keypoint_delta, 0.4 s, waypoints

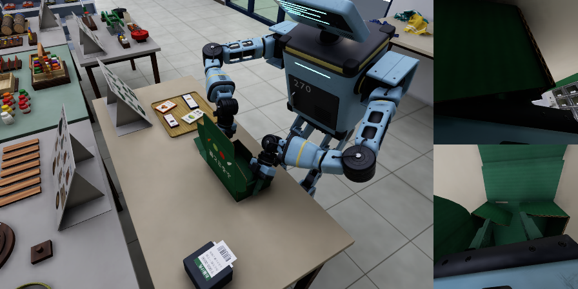R 14 804 853, -13 98 -12, 75 17 64, 56. L 141 852 649, -37 79 -49, 47 -30 -83, 28. Base. Camera 888, 0 68 74, 100 1 0

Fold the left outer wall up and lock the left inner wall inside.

R499510500498499498505500504 L497511499501500496497502504 B500500500
